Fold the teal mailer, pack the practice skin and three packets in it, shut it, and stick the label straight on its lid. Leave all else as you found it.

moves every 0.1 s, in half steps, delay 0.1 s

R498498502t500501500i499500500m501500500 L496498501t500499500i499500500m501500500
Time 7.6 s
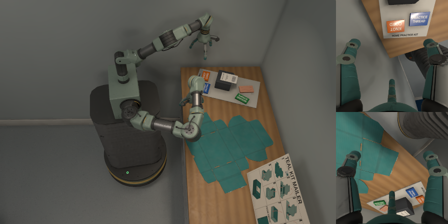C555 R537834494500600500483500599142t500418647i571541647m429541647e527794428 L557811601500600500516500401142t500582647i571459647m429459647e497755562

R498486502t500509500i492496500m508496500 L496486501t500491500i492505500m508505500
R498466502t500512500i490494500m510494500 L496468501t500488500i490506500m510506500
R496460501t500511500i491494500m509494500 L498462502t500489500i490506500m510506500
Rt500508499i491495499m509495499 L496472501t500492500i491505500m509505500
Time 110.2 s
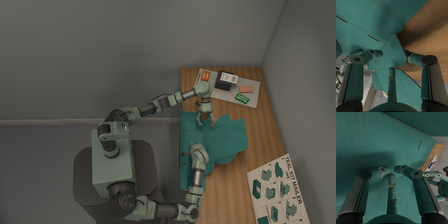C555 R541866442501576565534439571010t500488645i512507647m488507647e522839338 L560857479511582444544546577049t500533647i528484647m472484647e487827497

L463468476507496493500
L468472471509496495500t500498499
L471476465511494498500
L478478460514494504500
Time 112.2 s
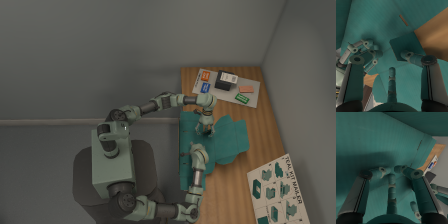C555 R541866442501576565534439571010t500488645i512507647m488507647e522839338 L555850458500594467528532591048t500532646i528484647m472484647e492820497

L492490539489508494500
L489490555485510494500
L490490561485512496500e483504516
L498494562486512500500
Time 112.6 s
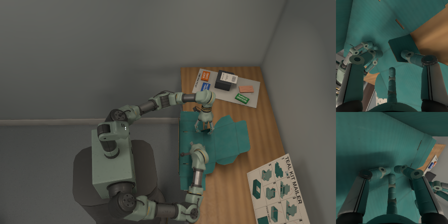C555 R541866442501576565534439571010t500488645i512507647m488507647e522839338 L554849463501592462531536588049t500532646i528484647m472484647e489820499

L504496561489512504500
L510488554493510505500
L509476548497508506500e517450505
L506460539e515444508
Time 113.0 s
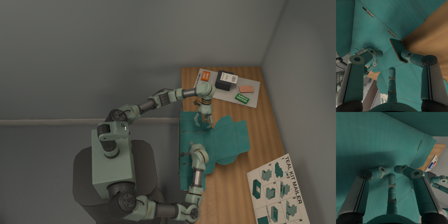C555 R541866442501576565534439571010t500488645i512507647m488507647e522839338 L554848474497589455537542583049t500532646i528484647m472484647e489818501

Rt500475508 L503452533
L501460520
hold
hold
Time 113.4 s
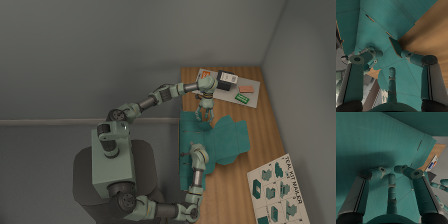C555 R541866442501576565534439571010t500488645i512507647m488507647e522839338 L555842480495589455538543582049t500532646i528484647m472484647e491809503

hold
hold
R496488473496498499500t500471507i503502500m496502500 L481498479507492495500t500504500i503498500m497498500
R494458446497494495500t500461505i511506500m489506500 L464496458513486492500t500513500i511493500m489493500
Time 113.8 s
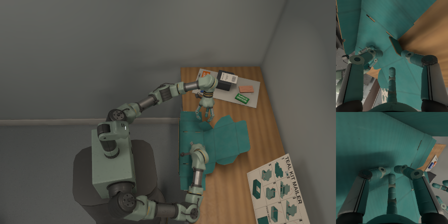C555 R541866442501576565534439571010t500488645i512507647m488507647e522839338 L555841480495589455538543582049t500532646i528484647m472484647e491809503

R493444414494486487500t500453501i515509500m484509500 L449496441518480489500t500516500i514492500m486492500
R493448392493478479500i513508500e516470409 L444494434518478487500m489493500
R493456379492472472500t500479497 L442494432518476487500
R493458375493470470500t500495498 L444498434518476487500
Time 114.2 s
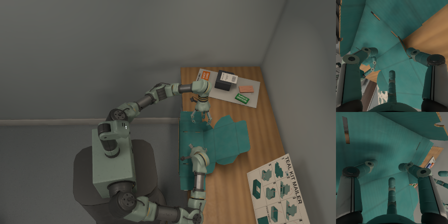C555 R540859431501578563526439575056t500449648i524514647m475514647e525834328 L549841473504593463531534589077t500547646i540477647m460477647e483813508

R493456377493470468500t500517500 L451508438516478488500
R497458380493468468500t500524500 L461524439516480488500
R519464396491464464500t500521500 L469536440516482490500e498534488
R546472416490460462500t500512499 L477548444514482490500e503542478
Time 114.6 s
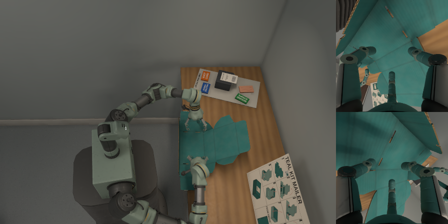C555 R539852411505579561502439579056t500456647i528516647m472516647e526829310 L541842463516595475521522595081t500549646i542476647m458476647e478816511

R574486441490460460500 L485558457511488494500e500552476
R589504461490462462500t500502500 L490566474507492495500
R588538482494472473500e492526513 L494572489
R572566495 L496570497
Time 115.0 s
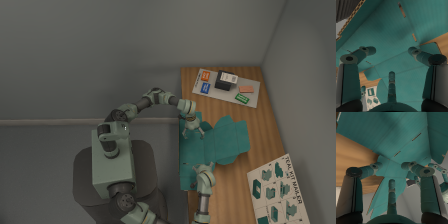C555 R550849399510581558471447579049t500467646i528516647m472516647e525825301 L539852456522596483514514598081t500549646i542476647m458476647e477823508

R544562503499494494500 L496550499
hold
L498506498
R498500498 L498500498500500500500
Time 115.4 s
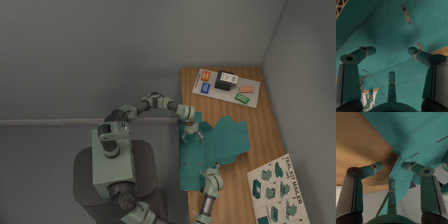C555 R560859399510581557462450578049t500468647i528516647m472516647e523830304 L538861455522596484513514598081t500549646i542476647m458476647e474830506

hold
hold
hold
Rm501500500
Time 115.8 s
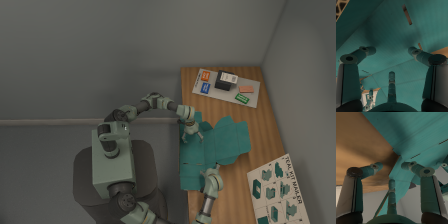C555 R560859399511581557462450578049t500468647i528516647m471516647e523831304 L538862455522596484513514598081t500549646i542476647m458476647e474831505

L498496500
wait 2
R502498514499500504500 L498508500
R505500531500500510500 L498520500
R507500544500500514500 L498530500
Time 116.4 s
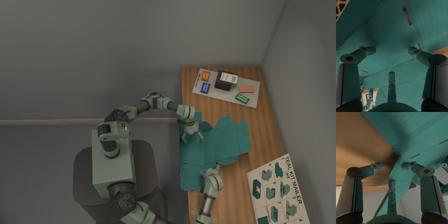C555 R560859399511581557462450578049t500468647i528516647m472516647e523830304 L538862455522596484513514598081t500549646i542476647m458476647e474831506

R505498543500500514500 L500530500
R493488533499502506500 L498520500
R480476521496502497500
R473466514493502493500 L498516498i500501501
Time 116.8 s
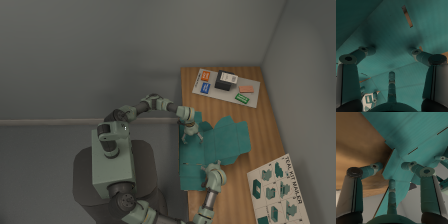C555 R560859406505582557466447578048t500468647i528516647m472516647e526829312 L538865456522596483513514598081t500548646i542475646m458476647e473833505

R470464513491502491500
R469466519491502491500
R468468523491504493500 Lt500502501
R471470530490504496500
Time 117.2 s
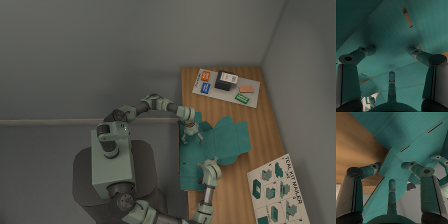C555 R556854408510584554464453581049t500467647i528516647m472516647e528825313 L538865456522596484514513598081t500548646i542475646m458476647e473833505

R476474535488504500500 Li500502502
R486476540487506504500
R491480545484508510500t500502499
R499484546486508514500 Lt500503501
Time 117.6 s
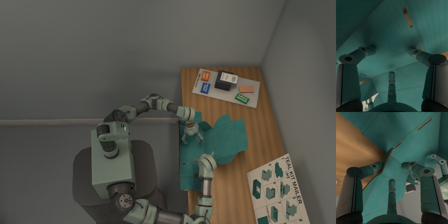C555 R552850413512587548466458584049t500466647i528516647m472516647e532820320 L538865456522596484513513598081t500548646i542475646m458476647e473833505

R507490548485508518500e516464575
R513496547486506522500t500502499e512468577 Li500502502
R517500545486506522500e508472578
R519504544488504522500t500502500
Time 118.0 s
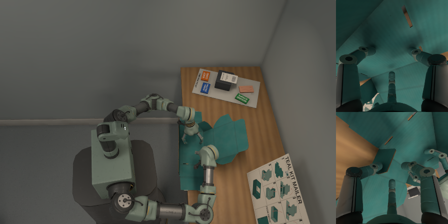C555 R552848421505592540474463589049t500467646i528516647m472516647e535813332 L538865456521596484513513598081t500548647i542475646m458476647e473833505

R522506542491504521500t500502500
R516506529494502515500 Li501502502
Lt500504501
Li501503502
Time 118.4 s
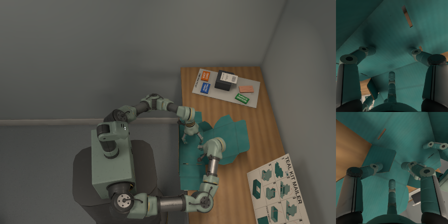C555 R555849428494594534480466592048t500468646i528516647m472516647e536809343 L538865456521596484513514598081t500548647i542475647m458476647e473833505

hold
Lt500504500
Li501502501
hold
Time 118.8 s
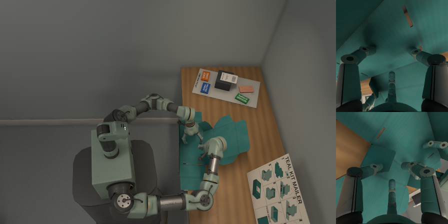C555 R556850428493594533481466592048t500468646i528516647m472516647e536809344 L538865455521596484513514598081t500549647i542476647m458476647e473833505

hold
R500498500 Lt500504500
Li501502501
hold
R498498498502500500500
R493494479507498497500t500500501
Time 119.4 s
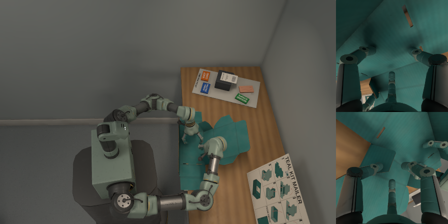C555 R556850428494594534481466592048t500468646i528516647m472516647e536809344 L538865455521596483513514598081t500549646i542476647m458476647e473833505

R488490458511494494500 Li501502501
R487490443515492492500
R490490436515490494500
R496494435514488498500t500500499
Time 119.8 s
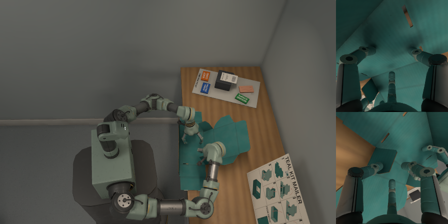C555 R554848422496592539477461589048t500468647i528516647m472516647e536811336 L538865456521596483513514598081t500549646i542476646m458476647e473833505

R502496436512488504500 Lt500504501
R507490442509490506500
R508478451505492505500t500499500
R507462459
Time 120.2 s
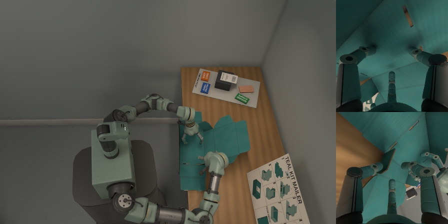C555 R555847412492589545472455585048t500468646i528516647m472516647e534815324 L538865455521596484513514598081t500549646i542476646m458476647e473833505

R505454466
R503462478500500502500
R502478490500500502500
hold
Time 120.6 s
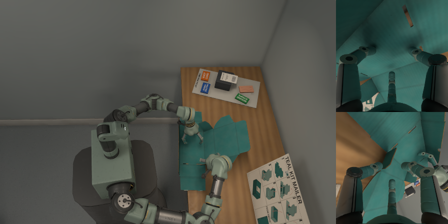C555 R555841406490588546471454584048t500467647i528516647m472516647e535810318 L538865455521596484513514598081t500549647i542476646m458476647e473833505

hold
Li501501502
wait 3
R500500502 Li502501501
hold
hold
R500500502 Li502500501
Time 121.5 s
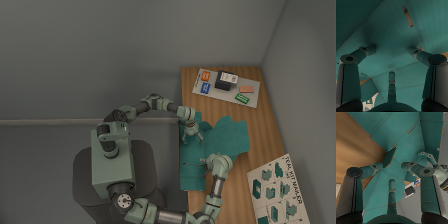C555 R556841406490588545471454584048t500467647i528516647m472516647e535810318 L538865455521596484513514598081t500549647i542476647m458476647e473833505

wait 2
R499488467t500508500i493496500m508495500 L498502500
R498478437t500512500i490494500m511494500e492492448 L498492500
R498476437t500512500i489494500m511494500e490496448 L498488500
Rt500512500i489494500m511494500e494498473
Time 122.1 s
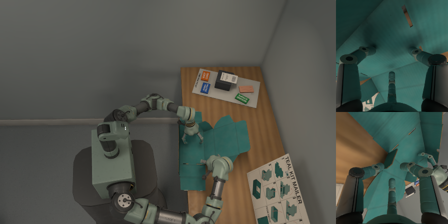C555 R556840403490589545472454584037t500474647i523514647m477513647e535809314 L539865456521596484513514598083t500550647i543475647m458476647e473832505

Rt500504498i494497497m506496497 Lt500497499i495503499m504503499
Rt500514494i482490490m518489490 Lt500489499i486507498m513507498
Rt500502500i497498499m503498499 Lt500498500i499500500m499500500
Rt500511496i488492494m513493494 Lt500501500i503497500
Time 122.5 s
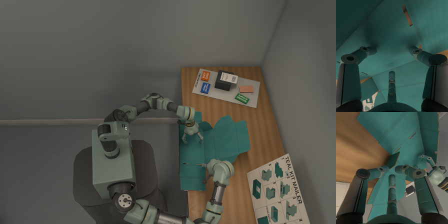C555 R556838398490588546471454584011t500485645i512507644m489506644e534809311 L538864456522596484513514598076t500549647i539478647m462478646e473832505

Rt500496504i506503505m494504505 Lt500503500
Rt500504498i496497498m505497498 Lt500501500
R497496495t500506497i492496496m508496495 Lm499499500
Rt500497501i503502502m496503502
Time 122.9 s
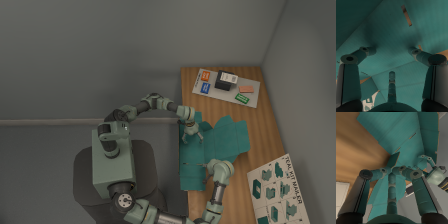C555 R556838398490589545471454584004t500489645i509504644m492504644e534809311 L538864456522596484513514598081t500549647i542476647m458476647e473832505

Rt500495503
Ri505504503
L498498498
hold
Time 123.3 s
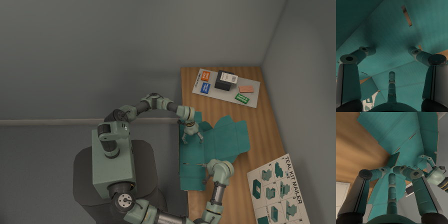C555 R555838398490589545471454584009t500487646i511506646m489506646e534808310 L538864456522596484513514598081t500549647i542475647m458476647e473832505

hold
hold
R498498500 B499501499
R500498500500498500500 B499502497
R502498502 L498496500500498500500 B498503496
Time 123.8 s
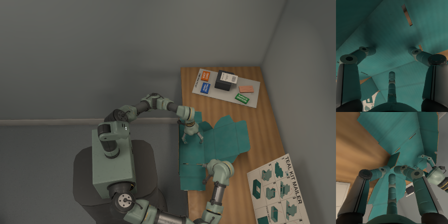C555 R555838398490588545472454584011t500486647i512507646m489507646e533808310 L538864455522596484514514598081t500549647i542475647m458476647e473832505

R506498503 B498504495
R506498503500496500500 L500498502500496500500 B497506493
R508496503 L500498502500496500500 B496507491
R509496506500494500500 L500498502500494500500 B495507490
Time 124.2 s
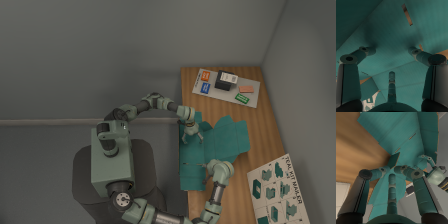C555 R555838397490588545472454584011t500486647i512507646m489507646e531808311 L539864455522596484514514598081t500549647i542475647m458476647e474832506

R511496506 L500496502500494500500 B495508490
R512498504500494498500 L500496500500494500500 B495509489
R513498506500494498500 L502498502500494500500 B495510487
R515498506500492500500 L502498502500494500500 B494511486
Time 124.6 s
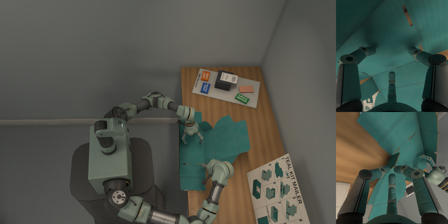C555 R555838397490589545472454584011t500486647i512507646m489507646e527808313 L538864455522596483514514598081t500549647i542475647m458476647e475832508

R517496509500492500500 L501498504500492500500 B493512485
R517496509500492500500 L501496504500492498500 B493512484
R517496509500492498500 L501496504500492498500e503508492 B493513483
R519498507500492500500 L502496502500492500500 B492513483
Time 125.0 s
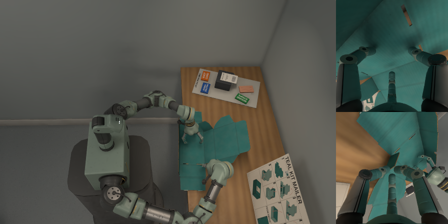C555 R555838398490589545472454584011t500486647i512507646m489507646e521807316 L538864456522596483514514598081t500549647i542475647m458476647e477831510

R521498509500492500500 L502498502500490500500 B492514482
R521498507500492500500 L502496502500490500500 B492514482
R521498509500490498500 L502496502500490500500 B492514482
R521498509500490498500 L502498502500490500500 B491515482
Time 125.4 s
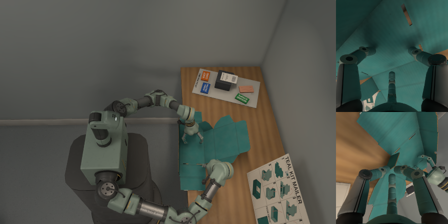C555 R555838398490588545472454584011t500486647i512507646m489507646e515806321 L538864455522596483514514598081t500549647i542475647m458476647e480832512

R521496509500490498500 L502498502500490500500 B491515481
R520496511500492500500 L501498504500490500500 B492515481
R523496510500492500500 L501496504500492500500 B492515481
R523498508500490500500 L504498503500492500500 B492514481
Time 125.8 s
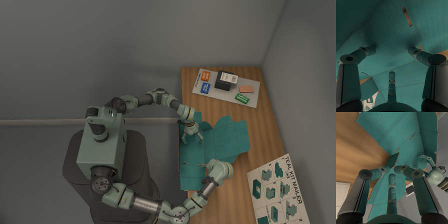C555 R555838398490588546472454584011t500486647i512507646m489507646e508805327 L538864456522596483514514598081t500549647i542475647m458476647e482832515

R521498507500490500500 L504496503500490500500 B492514481
R519496507500490498500 L502496502500490498500 B492514482
R519498507500492498500 L502496502500490498500 B492514482
R519496509500492500500 L499498504500492500500 B492513483
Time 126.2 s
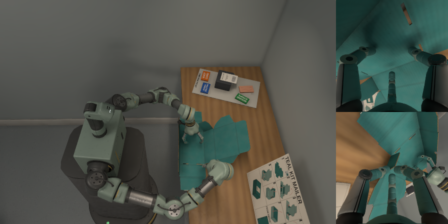C555 R555838397490588546472454584011t500486647i512507646m489507646e503803334 L539864455522596483514514598081t500549647i542475647m458476647e485831518

R519498509500492500500 L502498502500492500500 B493513484
R517498509500492500500 L502496502500492500500 B493512485
R517498507500492498500 L502496502500492500500 B493511485
R514496504500494498500 L500496502500492500500 B494510486
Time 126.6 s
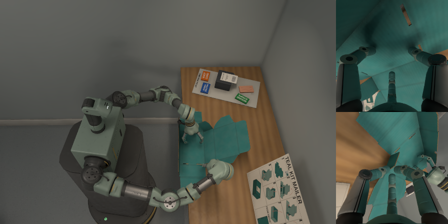C555 R555838398490588546472453584011t500486647i512507646m489507646e498801342 L539864456522596483514514598081t500549647i542475647m458476647e488831520

R512496504500494498500 B495510488
R512498504500494500500 L500498500500494500500 B495509489
R511498506 L502498502 B495508490
R508496503500496500500 L500498502500494500500 B496507491
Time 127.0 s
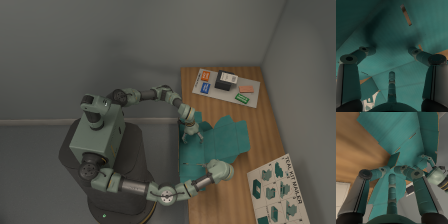C555 R555838398490588546472453584011t500486647i512507646m489507646e495799348 L539864456522596483514514598081t500549647i542475647m458476647e490831521

R506496503500496500500 L500496500 B496506492
R504498501 B497505493
R502498502500496500500 L498496498502498498500 B498504495
B498503496
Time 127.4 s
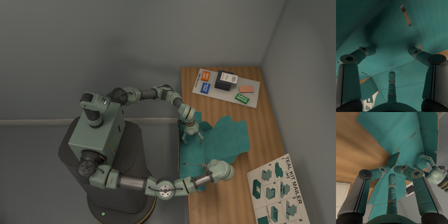C555 R555838398490588546472453584011t500486647i512507646m489507646e493796354 L539864456522596483514514598081t500549647i542475647m458476647e491830522

R500498500 L498496500500498500500
R496496499
hold
L498498498
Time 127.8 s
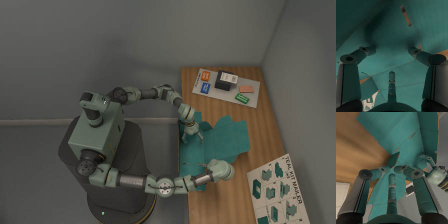C555 R556838398489588546472453584011t500486647i512507646m489507646e493795356 L539864456522596483514514598081t500549647i542475647m458476647e492830523

hold
hold
hold
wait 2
R481504493504510499500
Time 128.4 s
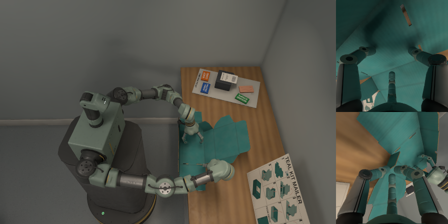C555 R556838398490588546472453584011t500486647i512507646m489507646e493795356 L539864456522596483514514598081t500549647i542475647m458476647e492830523

R467510489509520497500
R456516483511528498500 L496498497
R452516482512532498500 L496500497
R448518482514536498500
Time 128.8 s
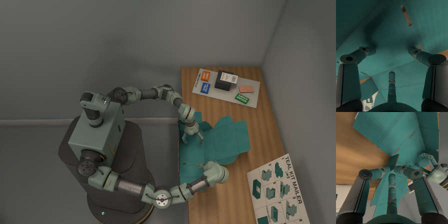C555 R552840396496587550481451585011t500486647i512507646m489507646e489802346 L539864456522596483514514598081t500549647i542475647m458476647e492830523

R436524480519544497500
R423530474521554495500 L498500500
R412536470525562496500 L498502500
R402540468527568494500 L496502497
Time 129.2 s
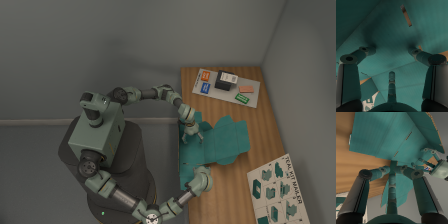C555 R542845393513581557502443582011t500486647i512507646m489507646e478815328 L539865456522596483514514598081t500549647i542475647m458476647e491831523

R395542471529570494500 L496502497
R390542479529570494500e357594429 L496504499
R382540493527568494500e362592454
R375538509525564496500e368592479 L498506500i501500500
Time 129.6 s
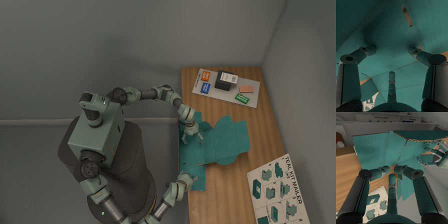C555 R526852388539571558531430565011t500486647i512507646m489507646e456831311 L538865456522596483514514598081t500549647i542476646m458476647e491831523

R378536527523558496500 L498508500
R392536544521550495500 L496510499
R424540571515534496500 L496512499
R461542591
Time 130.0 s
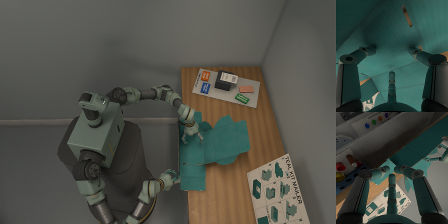C555 R507859393559563550547422542011t500486647i512507646m489507646e435846310 L538865456522596484514514598081t500549647i541475646m458476647e491831522

R502530575502502500500
R534514542500490502500
R553500510495476503500 Li502501501
R559494497495466505500 L496512497
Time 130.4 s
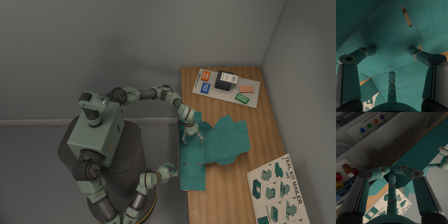C555 R507863404560562551547422540011t500486647i512507646m489507646e435856321 L538865456522596484514513598081t500548646i541475646m458476647e491831522

R563490500493458507500
R564488506493454507500m499500501e582436491
R563486512491456507500 Li502501502
R560486518493458505500m498501501 Li503501502
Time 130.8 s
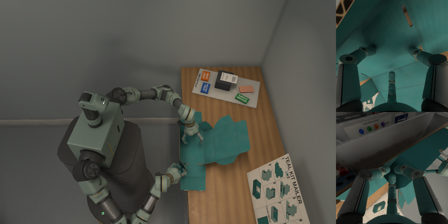C555 R517863404544567560539425554010t500486647i512507646m489506646e447846318 L538865455522596484514513598081t500549646i542476646m458476647e491831522

R549486526491460505500
R534486540489456504500m497502501 Lt500499500
R517484549487452504500 Li503500501
R503484555485446504500m499501500
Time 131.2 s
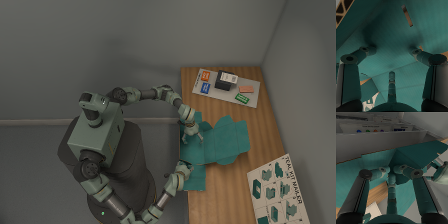C555 R525861409526571565526430566011t500486647i512505646m488507647e460838321 L538865455521596483514514598081t500549647i541476647m458476647e492831522

R495484558485442504500m501500500
R491486559485440504500i501504502 L496514499500498498500i504500501
R487490559486446502500 Lt500498500
R483494556486456500500i502504502
